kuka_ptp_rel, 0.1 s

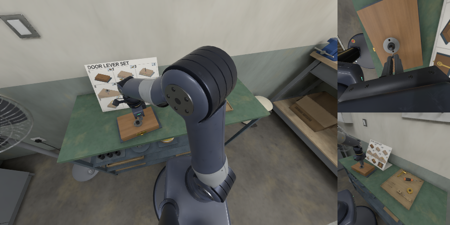R joints -50 30 88 0 62 113, 343 337 907, 0 0 -100, 90 45 0, 8. Torso joints 428. Camera 12 159 1442, 57 3 -82, 6 -100 0

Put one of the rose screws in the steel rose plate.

PTP_REL {A1 -0.01, A2 0.10, A3 0.25, A4 0.00, A5 -0.35, A6 0.01}
GRIP(0.0)
